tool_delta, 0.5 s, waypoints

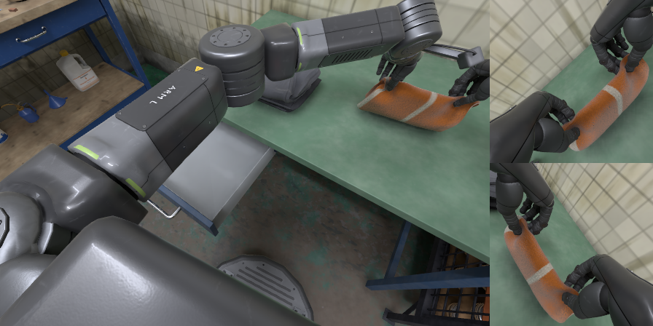R 504 379 398, 0 100 9, 4 -9 99, 3, tips 18 42 123, 23 61 126, 4 60 125, -12 51 120, -27 55 110. L 363 379 459, 6 100 7, -67 9 -73, 6, tips 18 -46 123, 22 -67 126, 5 -66 125, -12 -58 121, -28 -62 109. Base. Head 26 54. Camera 1325, -3 85 52, 100 4 0

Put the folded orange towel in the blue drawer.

R503494460501499500497t503533481i497478491m501488495r500499500l500500500 L502506459498500499494t503468481i498522492m500512495r500502500l500500500 B500500500
